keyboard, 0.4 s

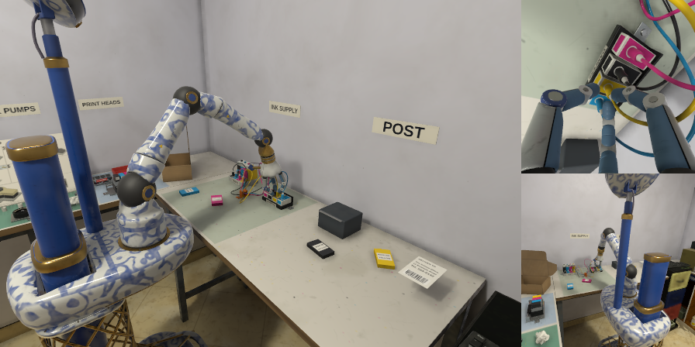R 64 529 1186, 22 96 16, 76 -27 59, 17, tips 0 -21 146, 9 8 143, -13 8 145. Base. Camera 602, 0 36 93, 100 0 0

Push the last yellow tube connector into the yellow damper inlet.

> z7 index -2 -3 2 middle 5 -4 2
